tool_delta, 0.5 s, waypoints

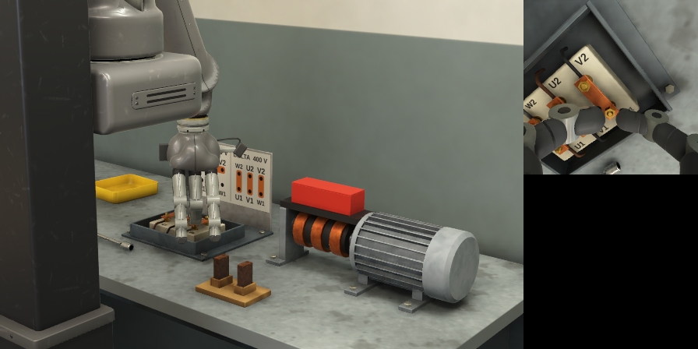R -125 521 1609, 0 100 -2, 14 -2 -99, 10, tips 0 -18 158, 30 111 168, 0 15 161, -30 109 169. Base. Camera 573, 0 26 97, 100 -1 0

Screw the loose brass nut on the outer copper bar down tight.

R501501501500502409499t500500500i500513490m500500499r500516489 B500500500
